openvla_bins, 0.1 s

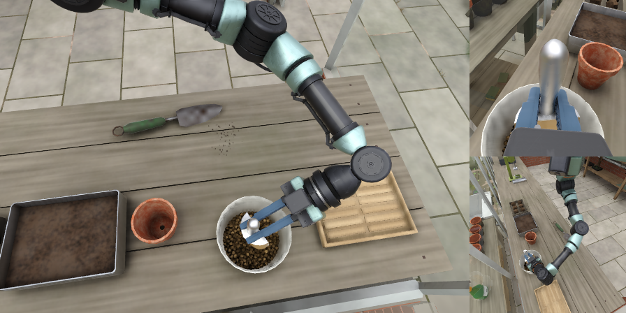R 29 143 518, -79 54 31, -41 -83 38, 17. Camera 693, 2 -44 -90

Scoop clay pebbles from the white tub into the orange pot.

131 127 130 128 128 128 0
